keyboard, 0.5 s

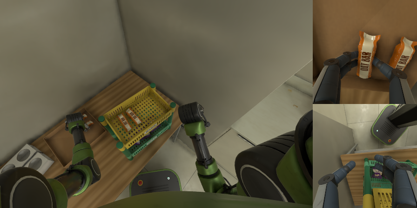R 177 703 293, 1 100 0, -67 0 -74, 44, tips 0 -31 146, 12 30 146, -12 30 147. L -502 943 367, 0 100 0, -76 0 65, 26, tips 0 22 145, 12 -20 146, -12 -21 147. Base. Camera 971, 0 86 51, 100 0 0

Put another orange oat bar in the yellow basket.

L> a1 r28 x15
